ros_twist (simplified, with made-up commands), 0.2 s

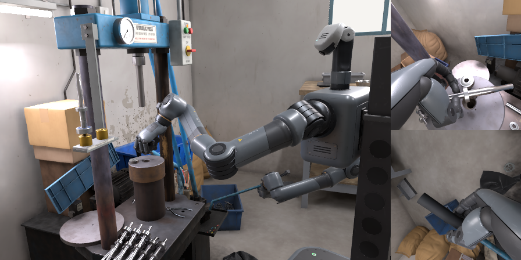R 431 -154 513, 79 -61 0, -12 -16 -98, 18, tips 17 30 124, 25 63 124, 6 64 125, -14 64 121. L 617 427 793, 26 -10 -96, -16 -99 6, 0, tips 17 -33 108, 25 -54 109, 6 -45 63, -14 -43 56. Base. Camera -315 1150 1168, 66 -71 -24, -74 -67 -4

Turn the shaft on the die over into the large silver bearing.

right_twist: {linear: {x: 0.000, y: 0.000, z: 0.000}, angular: {x: 0.00, y: 0.00, z: 0.00}}
right_gripper: {position: 0.018}
right_thumb: {thumb_x: 0.000, thumb_y: 0.000, thumb_z: 0.000}
right_index: {index_x: 0.000, index_y: 0.000, index_z: 0.000}
right_middle: {middle_x: 0.000, middle_y: 0.000, middle_z: 0.000}
right_ring: {ring_x: 0.000, ring_y: 0.000, ring_z: 0.000}
left_twist: {linear: {x: -0.013, y: 0.007, z: 0.063}, angular: {x: 0.39, y: 0.19, z: -0.62}}
left_gripper: {position: 0.000}
left_thumb: {thumb_x: -0.001, thumb_y: -0.010, thumb_z: -0.003}
left_index: {index_x: -0.005, index_y: 0.004, index_z: -0.004}
left_middle: {middle_x: 0.000, middle_y: 0.000, middle_z: 0.000}
left_ring: {ring_x: 0.000, ring_y: 0.000, ring_z: 0.000}
cmd_vel: {linear: {x: 0.000, y: 0.000}, angular: {z: 0.00}}
